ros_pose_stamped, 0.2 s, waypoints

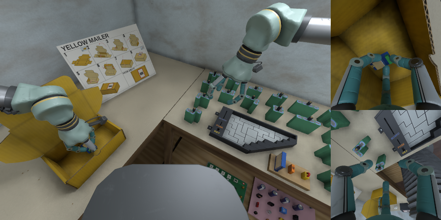R 490 -207 170, 0 20 -98, -98 18 3, 67, tips 0 -42 146, 36 21 147, -36 21 146. L 347 292 32, 0 0 -100, -55 -83 0, 23, tips 0 18 145, 18 -10 146, -17 -9 146. Base. Head 0 48. Camera 104 0 516, 67 0 -75, 0 -100 0
right_pose: {position: {x: 0.4899, y: -0.2068, z: 0.1699}, orientation: {x: -0.635, y: 0.766, z: 0.078, w: 0.067}}
right_gripper: {position: 0.0672}
right_thumb: {thumb_x: 0.0000, thumb_y: -0.0421, thumb_z: 0.1465}
right_index: {index_x: 0.0360, index_y: 0.0205, index_z: 0.1466}
right_middle: {middle_x: -0.0357, middle_y: 0.0207, middle_z: 0.1464}
left_pose: {position: {x: 0.3467, y: 0.2918, z: 0.0323}, orientation: {x: 0.957, y: -0.290, z: -0.002, w: 0.000}}
left_gripper: {position: 0.0229}
left_thumb: {thumb_x: 0.0000, thumb_y: 0.0183, thumb_z: 0.1454}
left_index: {index_x: 0.0181, index_y: -0.0099, index_z: 0.1458}
left_middle: {middle_x: -0.0172, middle_y: -0.0091, middle_z: 0.1457}
base: {forward: 0.0000, left: 0.0000, turn_left: 0.000}
head: {pan: 0.001, tilt: 0.839}

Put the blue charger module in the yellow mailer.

right_pose: {position: {x: 0.4898, y: -0.2069, z: 0.1700}, orientation: {x: -0.635, y: 0.766, z: 0.079, w: 0.067}}
right_gripper: {position: 0.0676}
right_thumb: {thumb_x: 0.0000, thumb_y: -0.0416, thumb_z: 0.1468}
right_index: {index_x: 0.0367, index_y: 0.0212, index_z: 0.1466}
right_middle: {middle_x: -0.0360, middle_y: 0.0209, middle_z: 0.1464}
left_pose: {position: {x: 0.3466, y: 0.2921, z: 0.0225}, orientation: {x: 0.957, y: -0.289, z: 0.000, w: 0.001}}
left_gripper: {position: 0.0079}
left_thumb: {thumb_x: 0.0000, thumb_y: 0.0147, thumb_z: 0.1439}
left_index: {index_x: 0.0091, index_y: -0.0068, index_z: 0.1418}
left_middle: {middle_x: -0.0093, middle_y: -0.0061, middle_z: 0.1423}
head: {pan: -0.001, tilt: 0.838}
